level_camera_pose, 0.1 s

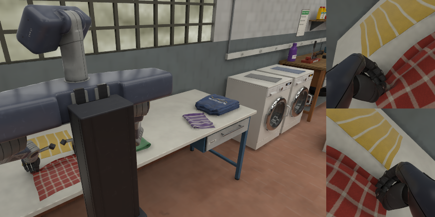R -515 797 1131, -2 100 2, -62 -3 78, 0, tips 17 47 119, 21 59 125, 4 56 124, -12 55 122, -27 57 109. L -689 798 985, -2 100 2, 62 3 -78, 0, tips 16 -44 121, 21 -57 124, 4 -56 123, -12 -56 122, -27 -58 109. Base. Camera 1611, 0 40 92, 100 0 0
R371699533498600502438497578000t500500500i500500500m500500500r500500500l500500500 L328699496498600502562503422000t500500500i500500500m500500500r500500500l500500500 B500500500

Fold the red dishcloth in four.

R372700532499600502438498578000t502517492i499483494m501494498r500498500l500499500 L328700496498600502562502422000t503478489i499514495m500505498r500502500
